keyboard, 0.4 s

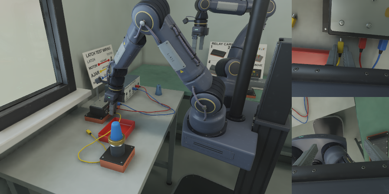R 287 192 1050, 0 100 0, 53 0 85, 110. L -161 446 794, -18 98 6, 34 0 94, 13. Base. Camera 499, 0 42 91, 100 0 0

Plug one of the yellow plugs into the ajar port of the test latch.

L> a6 w2 i2 j5 x13
